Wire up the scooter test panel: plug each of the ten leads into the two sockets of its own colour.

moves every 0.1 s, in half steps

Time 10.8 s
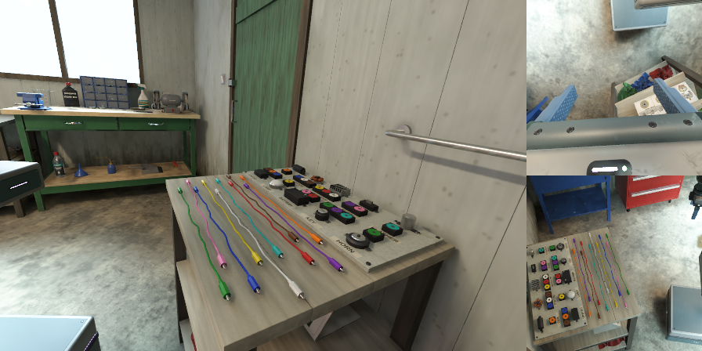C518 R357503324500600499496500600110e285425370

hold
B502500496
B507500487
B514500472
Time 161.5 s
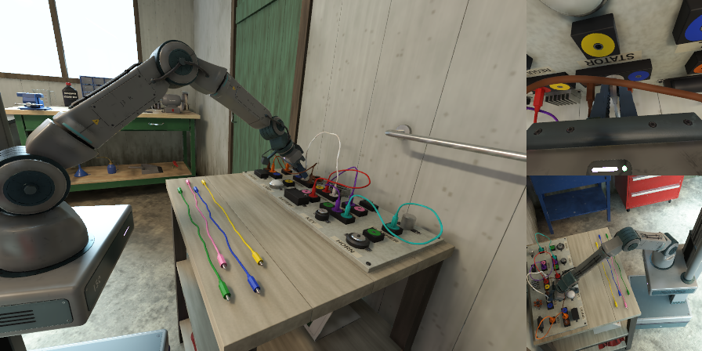C518 R541568465561576521466502594012e440485409

hold
R500520498
R500512498
R500502498
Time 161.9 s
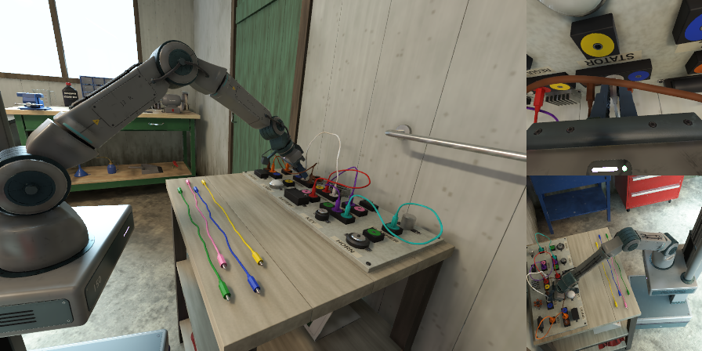C518 R541568465561576520466502594011e439484409

R500496498
hold
hold
hold
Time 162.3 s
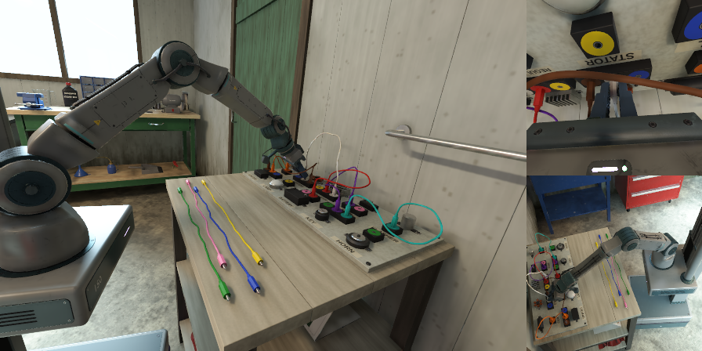C518 R541568465560578520466502594011e440485408

hold
R500496498500500500510
R500496498500500500506
hold
R498500502
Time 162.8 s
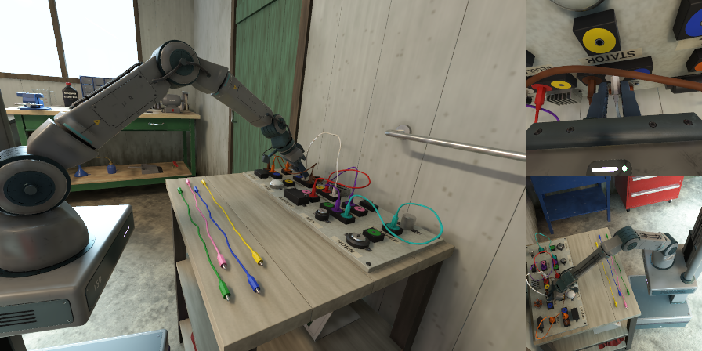C518 R541568465560578520466502594017e440484408

R496498499
R489486496
R481474492
R473458493
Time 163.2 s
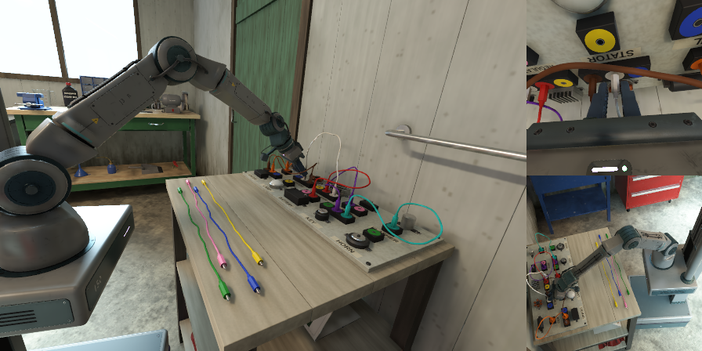C518 R540566464560578520467502594017e438482407

R469450490
R471444491501504504500
R475442491504508511500
R475442493508514520500
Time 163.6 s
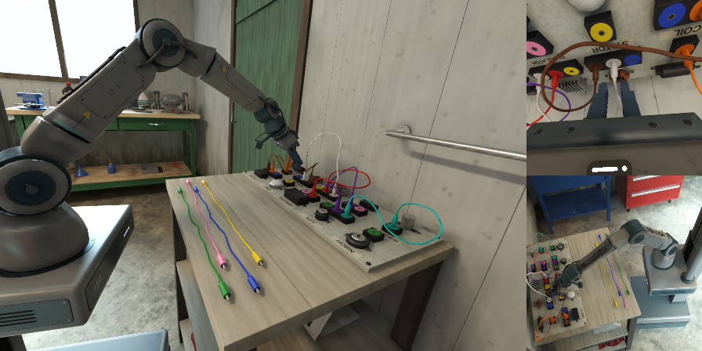C518 R534556463559579519468501595017e433475403

R471444491511518527500
R461452491513520531500
R455462490513522531500
R447476490511522530500
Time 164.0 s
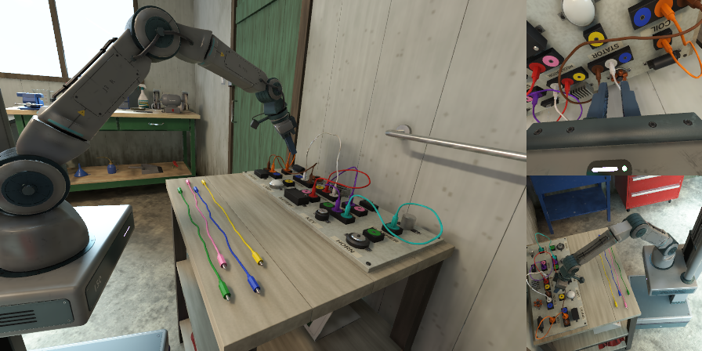C518 R526544461544588519485486598017e432471397

R441490489511522530500
R437502488513522531500
R439508489513522531500
R439512489513522531500
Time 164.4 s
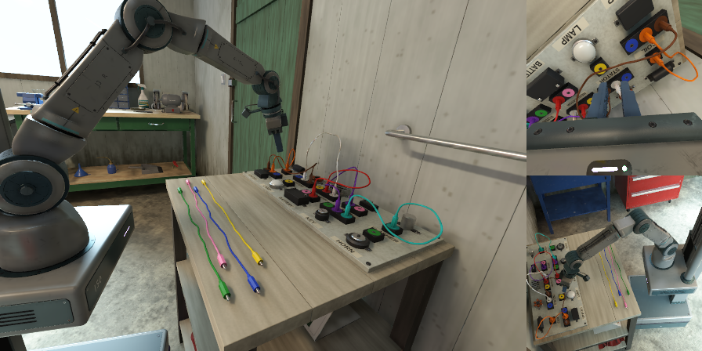C518 R513543459528594522504476597017e429467393

R439512491513522531500
R439512491513522531500
R439512489511520530500
R439512489511520530500
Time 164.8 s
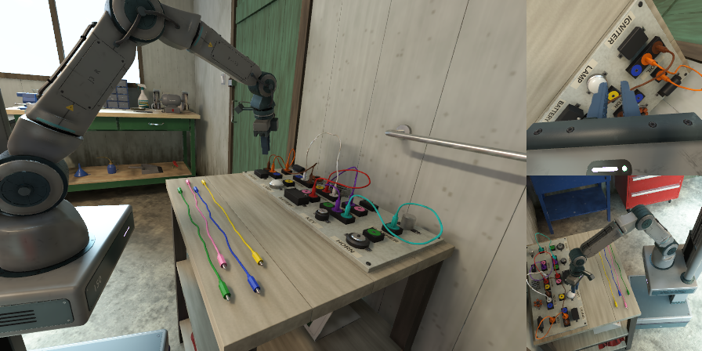C518 R500546457511596527525471592017e427464389

R439512491513522531500
R441512489513522531500
R441512489513522531500
R439510489513522531500
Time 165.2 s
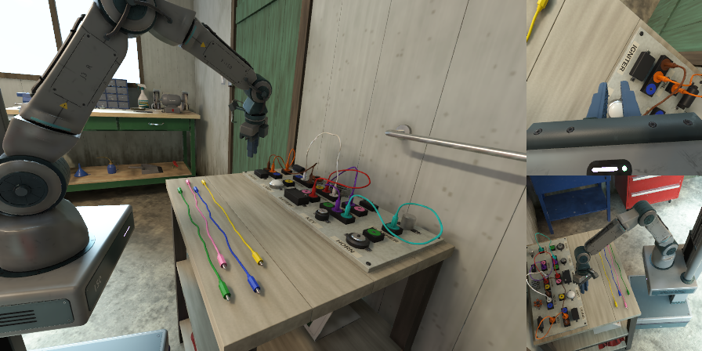C518 R488549455496593535546470584017e425461384

R439512491513522531500
R441512489513522531500
R441514489511520530500
R441516489511520530500
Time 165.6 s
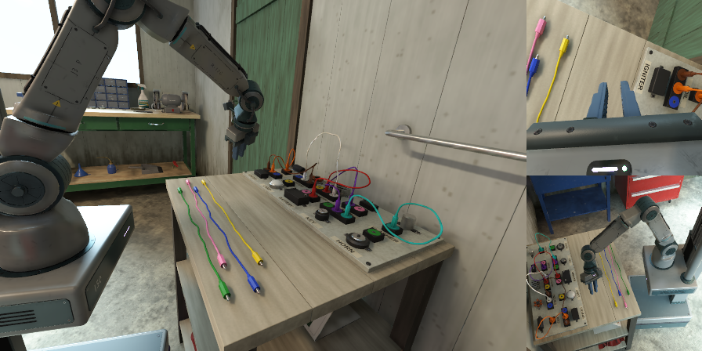C518 R475551453483587545564475573017e423459379

R441518489513522531500
R443522489513522531500
R445526490513522531500
R447530490513522531500
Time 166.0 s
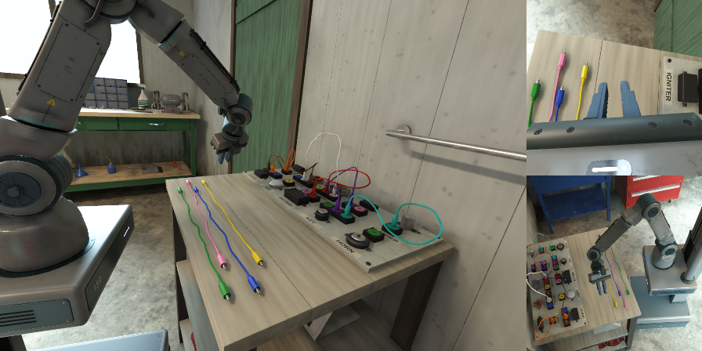C518 R463556451473578557579485559017e422458376

R449532490513522529500
R451536491511520528500e519506485
R455538492509518526500
R463534491507512518500
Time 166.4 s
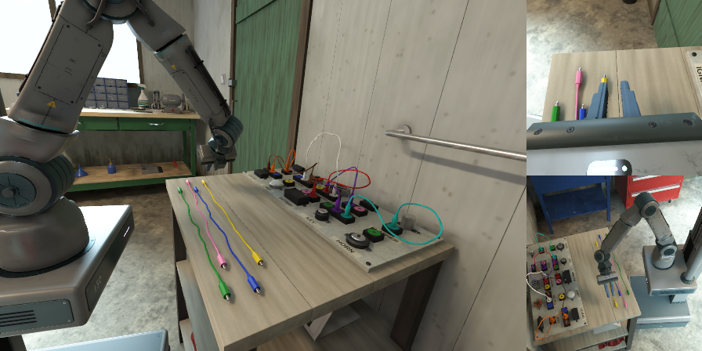C518 R453563449467566567589497546017e425459373

R469526492504506509500
R482514497
hold
hold
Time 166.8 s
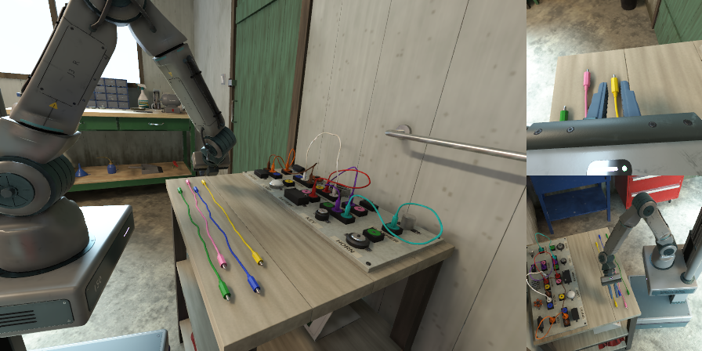C518 R449567448467564570590500543017e426459373

R497514507
R491528517
R490538522498498500500
R490538521
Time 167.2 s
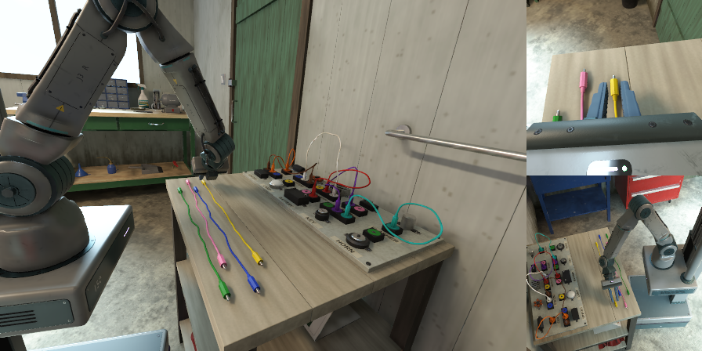C518 R447572452466564569590500544017e430462376

R491536515
R494528509
R497516504
hold
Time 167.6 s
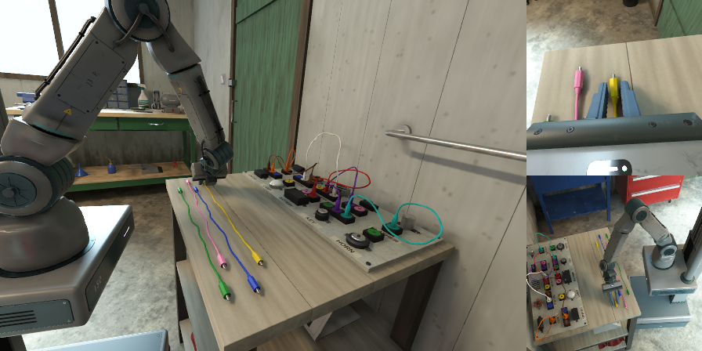C518 R446577454466564569590500544017e434465378

R500502498500500500482
hold
hold
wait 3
R503486496
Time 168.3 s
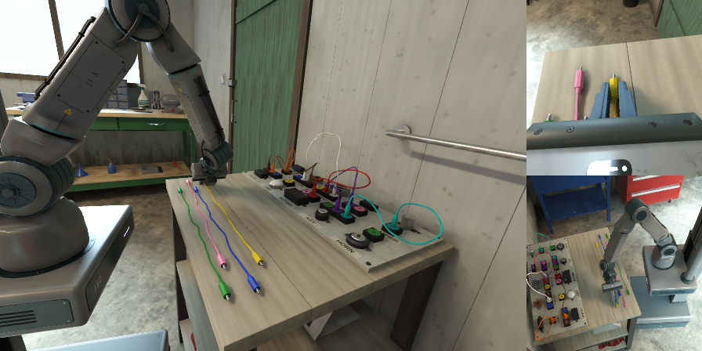C518 R446577453466564569590500544011e434465378

R505466493498498498500
R506446487496494491500
R509440483493488482500
R518438481488484475500
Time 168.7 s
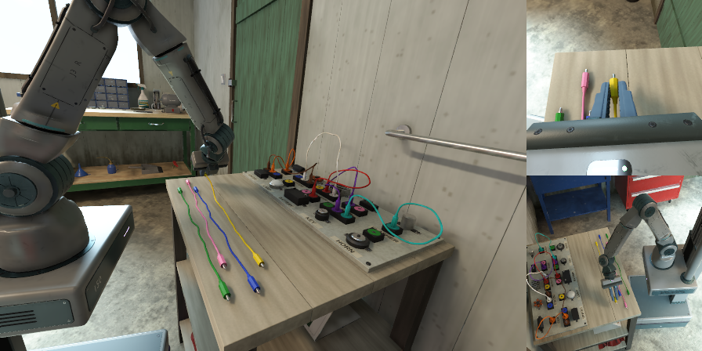C518 R448568451467568566588496548011e425459375

R528442481487480471500
R538448483485478471500
R547456486485478469500
R557464490485478469500
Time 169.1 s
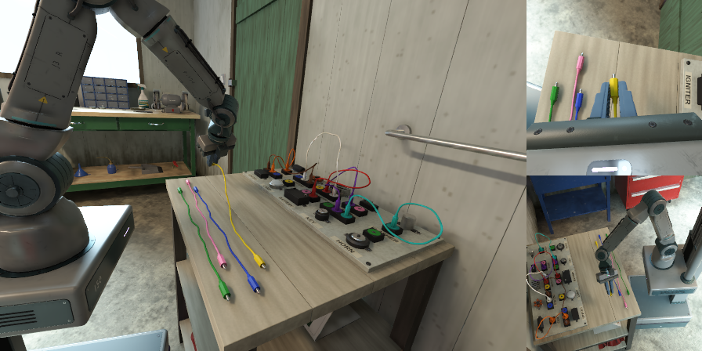C518 R457556447475582552576482563011e416455373

R562472493485478469500
R566480494484480468500
R566484496485480469500
R565484498485478469500
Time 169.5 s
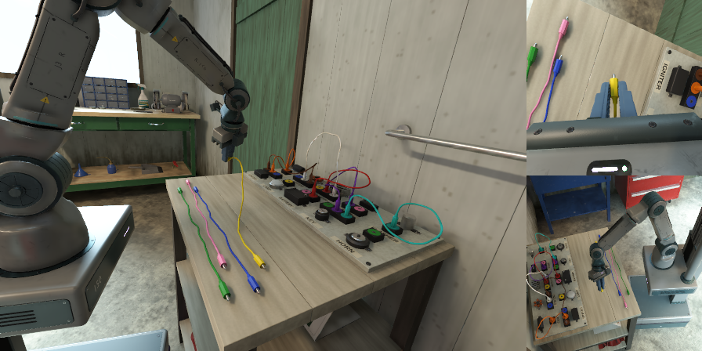C518 R468552446486590541562476574011e416455375

R568486496485478469500
R567484498485478469500
R568486496485480469500
R568486496485480469500
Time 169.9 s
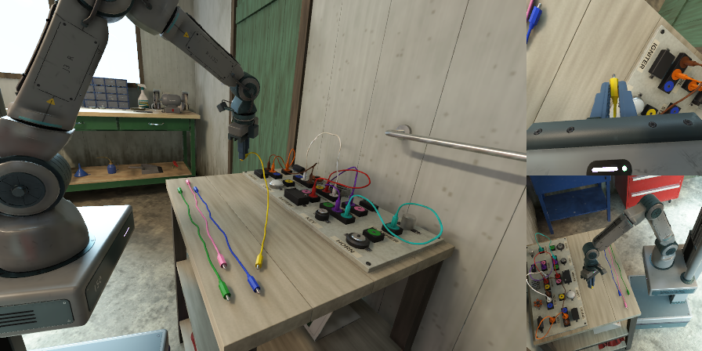C518 R484549445503596528542473587011e418457378

R566484496486478467500
R568484496486478467500
R567486498485480469500
R568486496485480469500
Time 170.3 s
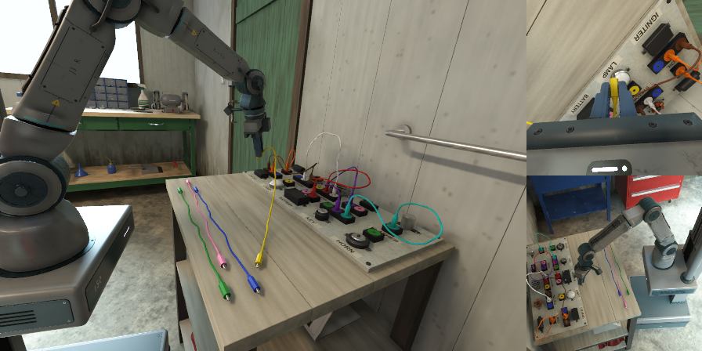C518 R498545444521596520522476595011e420459381

R568486496485478469500
R568486496486478467500
R570488497486480467500
R570490497485480469500
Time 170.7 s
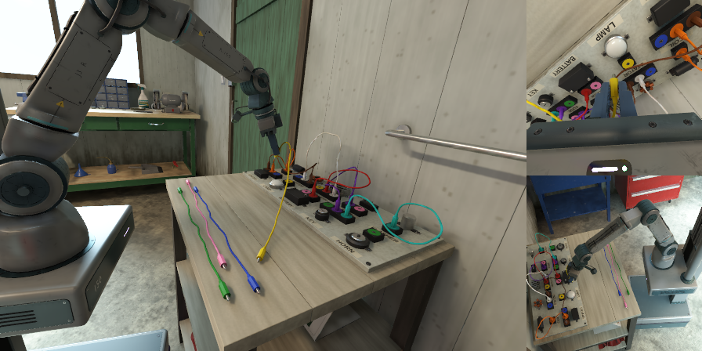C518 R512543443539591514502484599011e422460384

R568490496484478468500
R570490497486478467500
R567490498485480469500
R570492497487482471500
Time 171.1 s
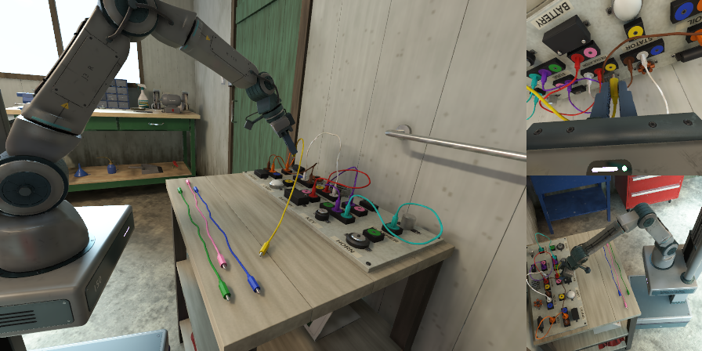C518 R527541443556582512484497599011e425463388

R567492498490484476500
R556494496495490485500
R541494497
R523498498
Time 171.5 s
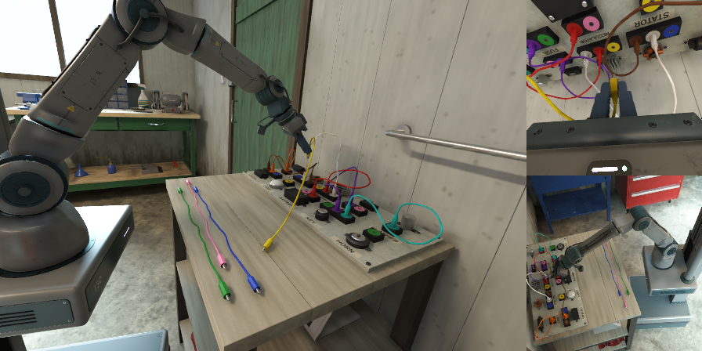C518 R537540442562577513478502598011e430466390

hold
hold
hold
hold
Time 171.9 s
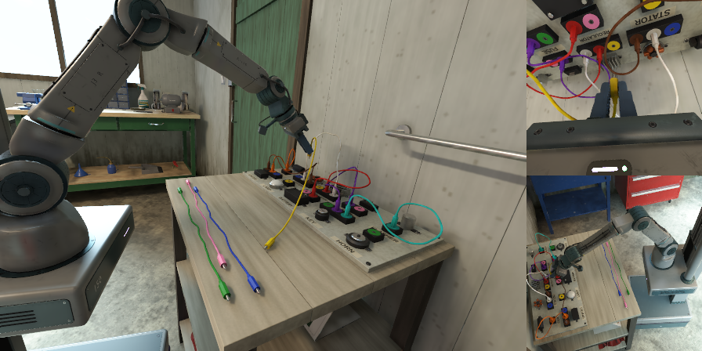C518 R538540442563577513478502598011e430466390

hold
R500514510
R505532519
R512550525
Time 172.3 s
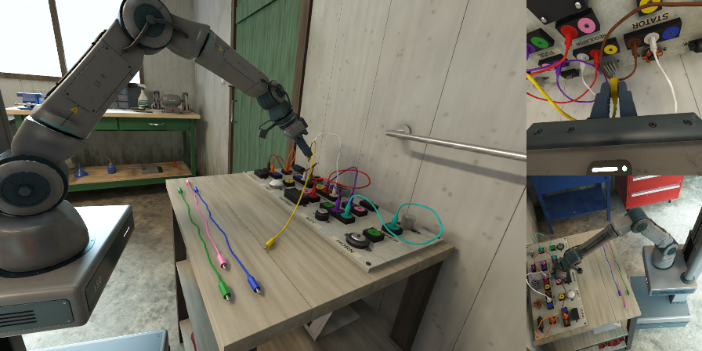C518 R538544445562577512478502598011e431468391

R519556520
R526556511
R534556502
R542552496
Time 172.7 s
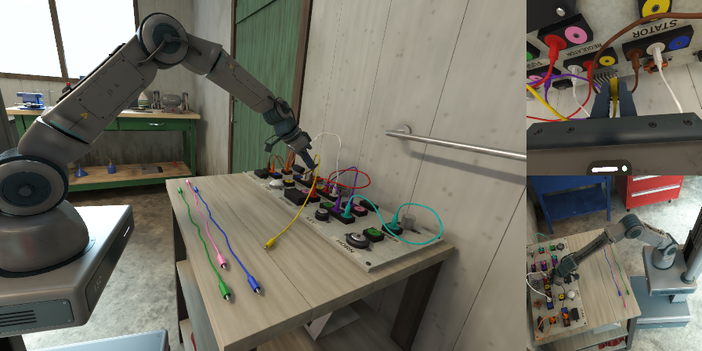C518 R544556447562577512478502598011e437474396

R542550492
R536540492
R526528493
R515512497
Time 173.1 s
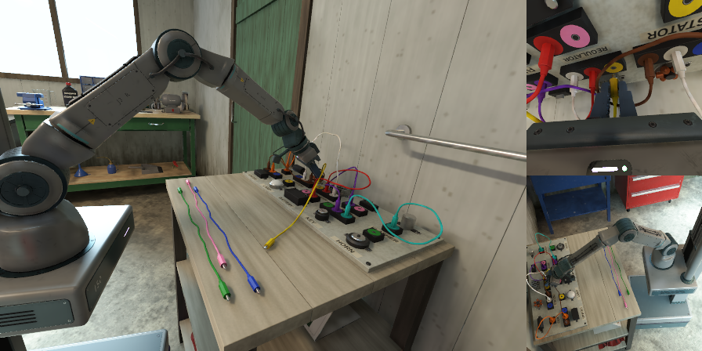C518 R551563445562577513478502598011e444481398

R504504499
hold
hold
R500504500
